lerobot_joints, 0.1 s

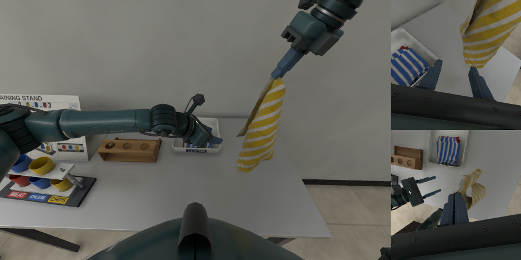R joints 112 51 -84 92 111 -92 -154, 493 -217 430, 19 30 -93, 36 -91 -22, 2. L joints 81 31 -93 111 -124 40 32, 470 -62 225, 38 -67 -64, -87 -49 0, 51. Torso joints 500. Base. Head 0 43. Camera 112 0 583, 73 0 -68, 0 -100 0
{"right_j1.pos": 112.2, "right_j2.pos": 51.3, "right_j3.pos": -84.3, "right_j4.pos": 91.7, "right_j5.pos": 110.6, "right_j6.pos": -91.9, "right_j7.pos": -154.4, "right_grip.pos": 1, "left_j1.pos": 81.2, "left_j2.pos": 30.5, "left_j3.pos": -92.6, "left_j4.pos": 110.8, "left_j5.pos": -124.1, "left_j6.pos": 40.2, "left_j7.pos": 32.2, "left_grip.pos": 47, "t1.pos": 499.7, "forward.pos": 0.0, "left.pos": 0.0, "turn_left.pos": 0.0, "pan.pos": -0.1, "tilt.pos": 43.0}

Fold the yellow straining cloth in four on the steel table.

{"right_j1.pos": 112.2, "right_j2.pos": 51.3, "right_j3.pos": -84.3, "right_j4.pos": 91.7, "right_j5.pos": 110.6, "right_j6.pos": -91.9, "right_j7.pos": -154.4, "right_grip.pos": 0, "left_j1.pos": 80.5, "left_j2.pos": 29.4, "left_j3.pos": -93.0, "left_j4.pos": 108.5, "left_j5.pos": -123.9, "left_j6.pos": 37.2, "left_j7.pos": 29.1, "left_grip.pos": 44, "t1.pos": 499.7, "forward.pos": 0.0, "left.pos": -0.1, "turn_left.pos": 0.0, "pan.pos": 0.0, "tilt.pos": 43.0}
